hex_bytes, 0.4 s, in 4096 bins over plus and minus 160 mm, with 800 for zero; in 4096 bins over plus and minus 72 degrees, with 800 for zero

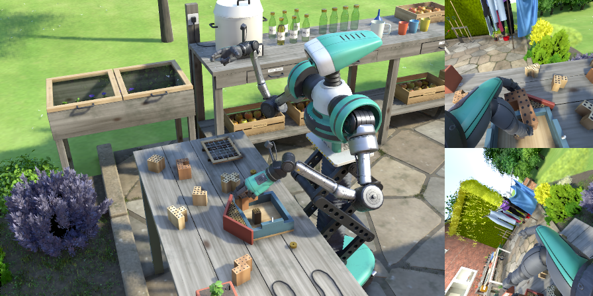R -15 766 2064, -10 -10 -99, -98 15 9, 96, tips 15 -12 123, 24 105 124, 6 106 125, -10 40 66, -21 39 59. L 56 1102 1490, -25 86 45, 87 0 49, 84, tips 15 4 124, 24 -95 125, 6 -96 125, -10 -43 56, -22 -42 51. Base. Camera 1263, -2 52 86, 100 4 0

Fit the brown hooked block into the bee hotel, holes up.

80080080080080080000080080080080080080080080080080080080080080080081B92B8077958058B745B800800800800800800800800800800800800800800800800800800
